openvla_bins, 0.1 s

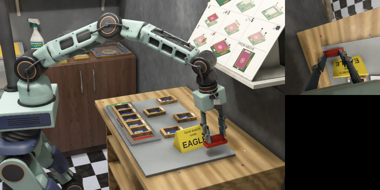R 262 141 1205, 22 88 43, -89 36 -28, 51. Camera 723, 0 -91 -41

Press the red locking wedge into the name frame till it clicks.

107 130 123 128 128 127 78
